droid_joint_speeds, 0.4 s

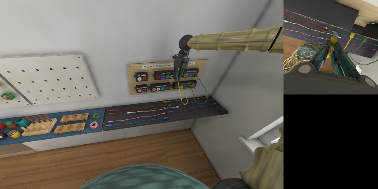R joints 140 50 42 102 -62 -79 34, 725 -357 1070, 1 0 -100, 2 -100 0, 14. Torso joints 575. Base. Camera 134 -12 1432, 76 -10 -65, -13 -99 0

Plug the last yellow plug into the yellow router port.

[-0.09, -0.04, 0.02, -0.06, -0.02, 0.02, -0.01, 1.00, 0.001, 0.000, 0.000, 0.000]
